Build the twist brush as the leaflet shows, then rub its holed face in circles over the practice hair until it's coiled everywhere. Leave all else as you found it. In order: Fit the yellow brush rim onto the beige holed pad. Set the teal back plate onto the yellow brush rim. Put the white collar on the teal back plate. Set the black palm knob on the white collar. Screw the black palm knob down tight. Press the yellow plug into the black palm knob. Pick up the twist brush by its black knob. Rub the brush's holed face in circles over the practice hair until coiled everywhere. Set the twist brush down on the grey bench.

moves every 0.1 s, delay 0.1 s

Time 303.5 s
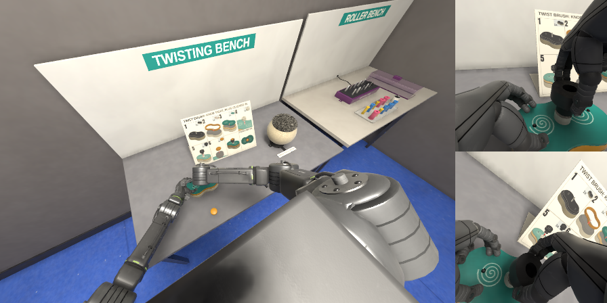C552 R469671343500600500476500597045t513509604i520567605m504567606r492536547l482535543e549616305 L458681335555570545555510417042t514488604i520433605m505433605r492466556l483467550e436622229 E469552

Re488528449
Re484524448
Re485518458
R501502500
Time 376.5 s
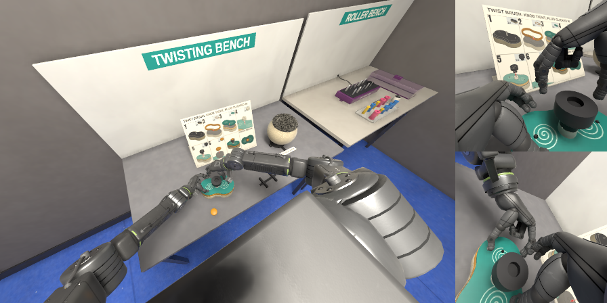C552 R489666341500600500405500532064t513500604i521576606m505577605r492534553l482533547e579602309 L476677337564572525525510404059t505504602i520434606m504431607r492466555l482467550e428613242 E469552

R497480459508483500500r500500502l500500501 L466456475504496519500t507486503m501502499
R496489450509480500500l500500501 L456458470504496521500t508488503
R496501447510479500500l500500501 L450464466504495522500
R496511446510479500500r500500501l500500502 L448469464504495523500t502496500
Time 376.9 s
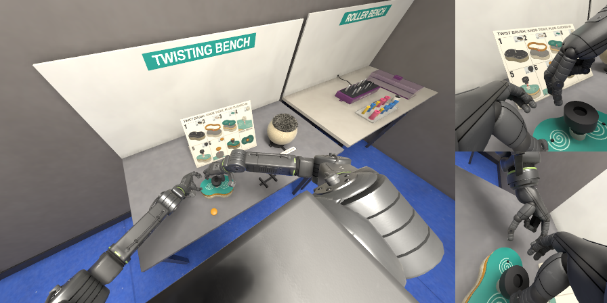C552 R488660330500600509401498515061t513502605i520576606m505576605r492534554l482533548e583601308 L465665330548583529526518405044t511491604i520434606m505433605r492466555l482467550e418614228 E469552

R496520448510479500500 L447474463504495523500
R496526450510479500500 L446477462504496523500e470487458
R498534456510479500500 L445481461503496523500e471484459
R498540462510478500500 L445483461503496523500e473482459
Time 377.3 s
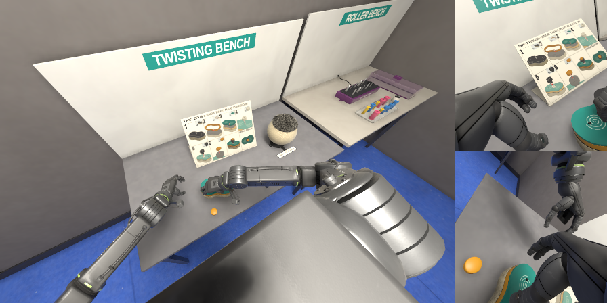C552 R487666315496598520400498492061t513502605i520576606m505576605r492534555l482533550e583605303 L448657319525591534525528407041t512488604i520434606m505433605r492466555l482467550e409612214 E469552

R499543472509480500500 L445485461503496523500e477482459
R500542481509481500500 L445487461503496523500e479481458
R500532489507487500500 L446488462503496522500e482480460
R501519494504492500500 L448490463503496521500e485480462
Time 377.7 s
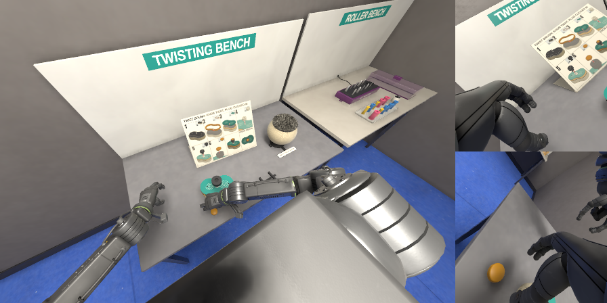C552 R486679307491595529404500471061t513502605i520576606m505576605r492534555l482533550e580608302 L430652308501593538521537410041t512488604i520434606m505433605r492466555l482467550e403606201 E469552

R501508497 L460492472503497517500e490484471
hold
hold
L498500497
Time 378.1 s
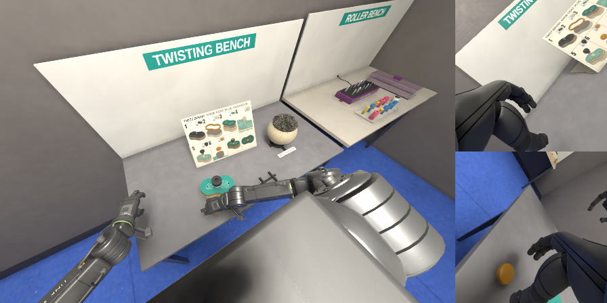C552 R487682306489595530406500466061t513502605i520576606m505576605r492534555l482533550e580608302 L418650300484590540517543411041t512488604i520434606m505433605r492466555l482467550e400602194 E469552

hold
hold
hold
hold
hold
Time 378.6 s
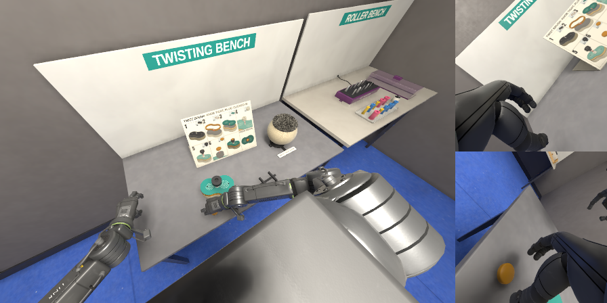C552 R487682306490595530406500466061t513502605i520576606m505576605r492534555l482533550e579608302 L417650299483590540517543411041t512488604i520434606m505433605r492466555l482467550e400602193 E469552

R501500498
hold
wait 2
R500507500m500499500
R500515500t500504500i500496500m500495500
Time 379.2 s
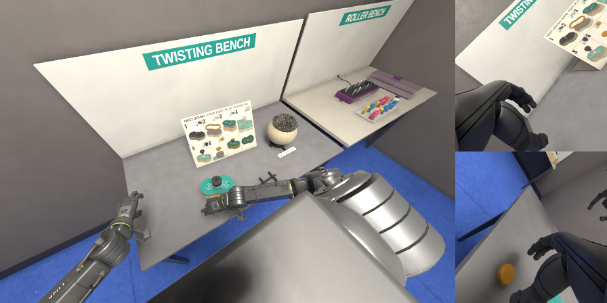C552 R487683306489595530406500467061t513502605i520576606m505576605r492534555l482533550e579609301 L417650299483590540517543411041t512488604i520434606m505433605r492466555l482467550e400602193 E469552

R500522501
R501524500m500495500
R500521500t500504500i500496500m500496500
R501518499
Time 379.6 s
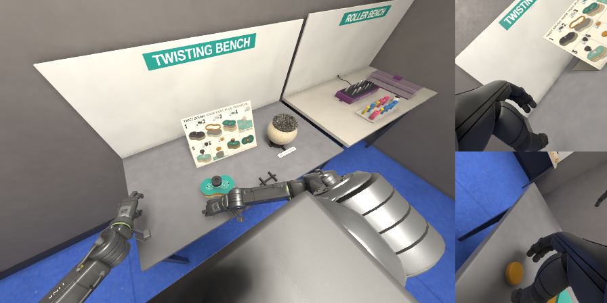C552 R486690306489595530406500466052t513506605i520571606m505570605r492534555l482533550e577611300 L417650299483590540517543411041t512488604i520434606m505433605r492466555l482467550e400602193 E469552

R501513499t500499500i500501500m500499500
R501510499t500505500i499498500m500497500l500500499
Rt500501500i500499500m501500500l501500500
Rt500502500i500499500m500499500
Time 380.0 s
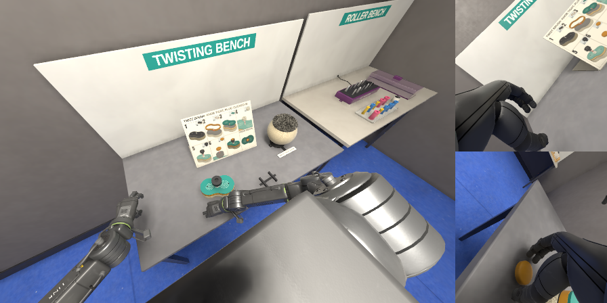C552 R487694306490595530406500467046t513510605i520569606m505568605r492534555l482533550e575612300 L417650299483590540517543411041t512488604i520434606m505433605r492466555l482467550e400602193 E469552

Ri500499500m500501500l500500501
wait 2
Rt500504500i500495500m500495500
hold
Rt500505500i500495500m500495500
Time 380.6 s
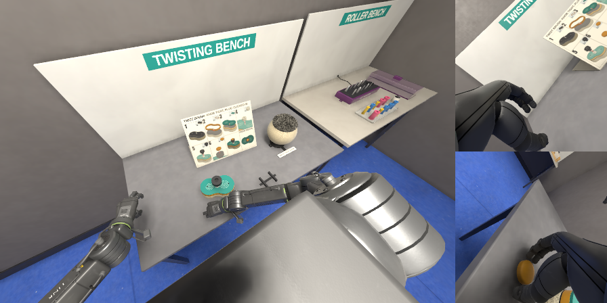C552 R487694306490595530406500467042t513511605i520566606m505566605r492534555l482533550e575612300 L417650299483590540517543411041t512488604i520434606m505433605r492466555l482467550e400602193 E469552

Rt499505500i500494500m500495500
Ri500494500m500495500
Rt500505500i500494500m500495500
Rt500505500i500493500m500495500
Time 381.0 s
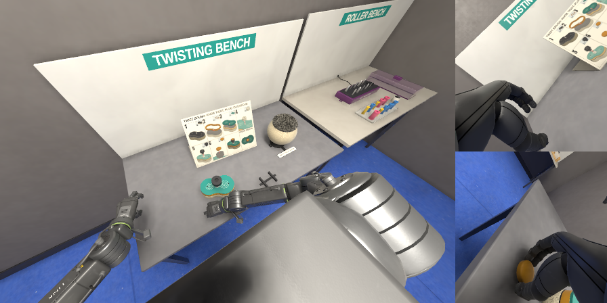C552 R487694306489595530406500467031t512516605i520560606m505560605r492534555l482533550e575612300 L417650299483590540517543411041t512488604i520434606m505433605r492466555l482467550e400602193 E469552

Rt500501500i500498500m500495500
Rt500502499i500497499m500499499
Rt501508499i499496499m500498499l500500499
Rt501513497i499494498m500497498r500500498l501500498
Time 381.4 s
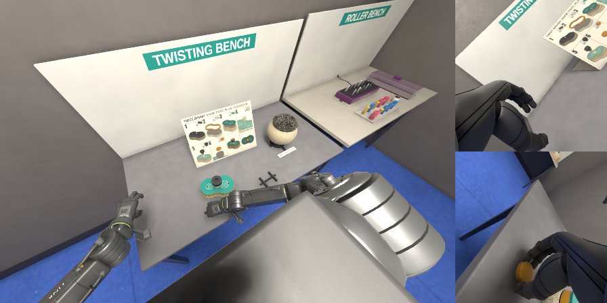C552 R487694306490595530406500467029t512516605i520557606m505557605r492534555l482533550e575612300 L417650299483590540517543411041t512488604i520434606m505433605r492466555l482467550e400602193 E469552

Rt501516496i499493498m500495498
Rt501514497i499492498r500500497l501500498
Rl501500498
Rm500494498r500500498
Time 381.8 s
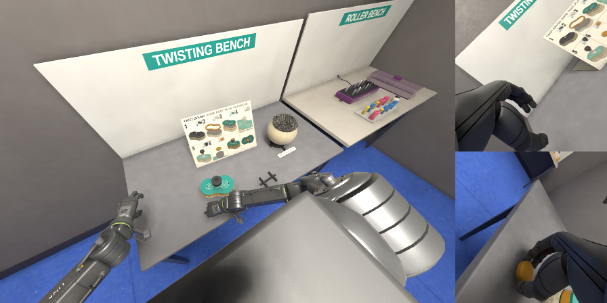C552 R487694306490595530406500467026t512518604i520558606m505557605r492534553l483533548e575612300 L417650299483590540517543411041t512488604i520434606m505433605r492466555l482467550e400602193 E469552

Rr499500498l500500498
hold
Rt502513497r500500498l500500498
hold
R500496499r500501498l500500498
R500490499
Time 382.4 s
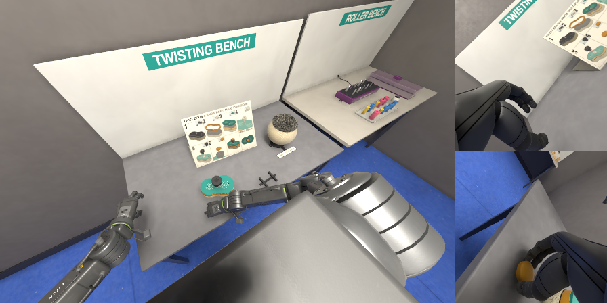C552 R487694306489595530406500467026t513518604i520558606m506557605r492534550l482533545e575612300 L417650299483590540517543411041t512488604i520434606m505433605r492466555l482467550e400602193 E469552

R500481500
R501474501r500501498l500501499
R501464505
R502454512
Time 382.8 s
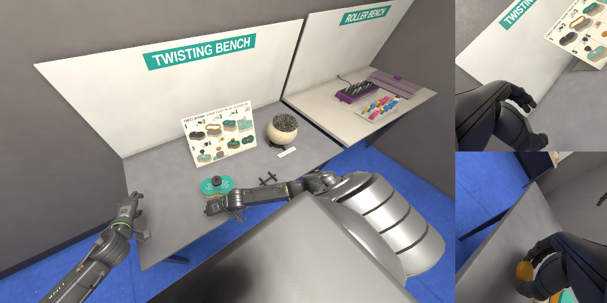C552 R487687306490595530406500467026t513518604i520558606m506557605r492535548l482534543e578610301 L417650299483590540517543411041t512488604i520434606m505433605r492466555l482467550e400602193 E469552

R503447521
R503444531500500499500
R504447540
R505451548
